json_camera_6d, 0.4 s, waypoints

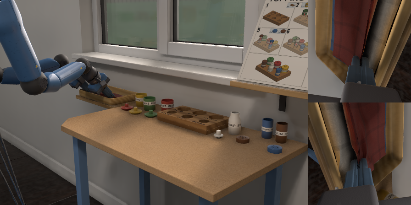R -213 -32 1788, 50 60 63, 53 -78 33, 2. L -342 -65 1921, 49 60 63, -53 78 -33, 2. Base. Camera 447, -1 -97 -25
{"right": {"position": [-0.213, -0.032, 1.788], "rotation": [-0.689, -0.172, 0.705, 0.530, -0.782, 0.327], "gripper": 0.002}, "left": {"position": [-0.342, -0.065, 1.921], "rotation": [0.690, 0.173, -0.702, -0.528, 0.784, -0.326], "gripper": 0.002}, "base": [0.000, 0.000, 0.000]}

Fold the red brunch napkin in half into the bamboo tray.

{"right": {"position": [-0.209, -0.036, 1.789], "rotation": [-0.688, -0.171, 0.706, 0.530, -0.782, 0.327], "gripper": 0.015}, "left": {"position": [-0.338, -0.070, 1.924], "rotation": [0.692, 0.174, -0.700, -0.522, 0.791, -0.319], "gripper": 0.013}, "base": [0.000, 0.000, 0.001]}
